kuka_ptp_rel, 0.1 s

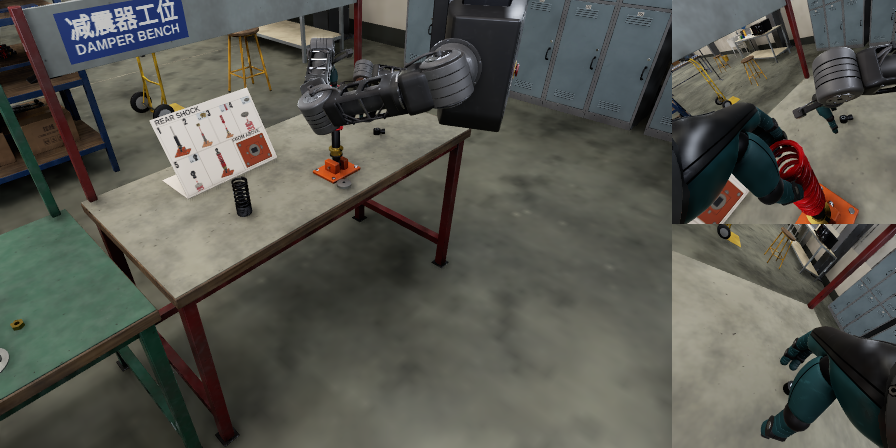R joints 6 38 -11 103 3 -94 73, 483 -455 973, -8 -3 -100, 47 -88 -1, 77, tips 15 1 124, 24 92 125, 7 93 125, -10 40 66. L joints 67 2 -74 79 64 -58 20, 496 -220 1142, -15 -16 -97, -56 82 -5, 46, tips 16 -13 125, 23 -74 126, 6 -73 126, -10 -43 55. Torso joints 520. Base. Camera -116 1250 1748, 31 -74 -60, -93 -37 -3

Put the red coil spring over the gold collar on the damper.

R: GRIP(76.7)
L: PTP_REL {A1 -1.42, A2 -0.06, A3 -0.67, A4 -0.97, A5 -0.75, A6 1.47, A7 -0.82}
L: GRIP(30.6)
